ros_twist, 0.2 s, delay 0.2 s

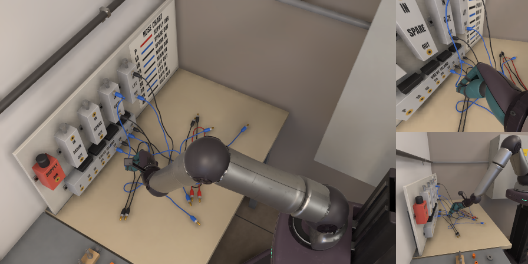R 665 -122 112, 69 3 -73, 4 -100 0, 0, tips 15 41 125, 16 52 126, 7 45 63, -10 43 56, -22 42 51. Base. Camera 245 507 1280, 16 -57 -80, -96 -27 0

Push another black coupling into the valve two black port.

twist: {linear: {x: 0.000, y: 0.000, z: 0.000}, angular: {x: 0.00, y: 0.00, z: 0.00}}
gripper: {position: 0.000}
thumb: {thumb_x: 0.000, thumb_y: 0.000, thumb_z: 0.000}
index: {index_x: 0.000, index_y: 0.000, index_z: 0.000}
middle: {middle_x: 0.000, middle_y: 0.000, middle_z: 0.000}
ring: {ring_x: 0.000, ring_y: 0.000, ring_z: 0.000}
little: {little_x: 0.000, little_y: 0.000, little_z: 0.000}
cmd_vel: {linear: {x: 0.000, y: 0.000}, angular: {z: 0.00}}
